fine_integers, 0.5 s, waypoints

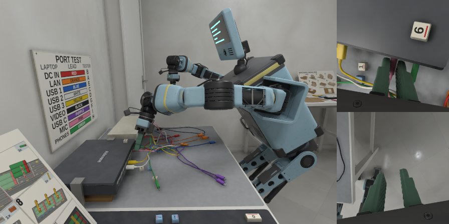R 509 -260 208, 3 2 -100, 35 -94 0, 23. L 666 316 56, 29 35 -89, 0 -93 -37, 11. Base. Camera 514 1048 398, 2 -97 -25, -100 -2 -3
50949,-26048,20801,-30818,-5572,-550,2297,66577,31556,5606,-27420,775,-3997,1098,0,0,0

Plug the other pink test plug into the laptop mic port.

51121,-26053,20730,-30830,-5543,-575,2297,66738,31583,5592,-27359,808,-4322,2597,30,-44,-3
